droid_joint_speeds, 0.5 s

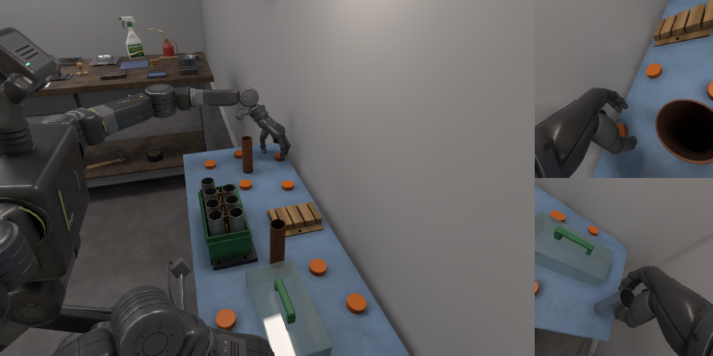R joints 97 96 -76 121 -105 69 -144, 422 -448 126, 0 0 -100, 99 -17 0, 31, tips 16 25 124, 24 71 125, 6 72 125, -10 40 61, -21 40 55. L joints 98 42 -93 50 114 -57 -39, 686 327 56, 1 0 -100, -77 64 -1, 57, tips 15 -11 124, 24 -82 125, 6 -83 125, -10 -40 66, -21 -39 60. Torso joints 191. Base. Camera 398 -667 659, 21 79 -57, 97 -26 0

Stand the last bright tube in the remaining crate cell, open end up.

[0.21, -0.25, 0.38, -0.11, 0.25, 0.55, -0.07, 0.84, 0.000, 0.000, 0.000, 0.000, 0.000, 0.000, 0.000, 0.000, 0.000, 0.000, 0.002, -0.007, -0.002, 0.002, -0.009, 0.00, 0.00, 0.00, 0.00, 0.00, 0.00, 0.00, 0.40, 0.000, 0.000, 0.000, 0.000, 0.000, 0.000, 0.000, 0.000, 0.000, 0.000, 0.000, 0.000, 0.000, 0.000, 0.000, 0.000, 0.000, 0.000, 0.000]
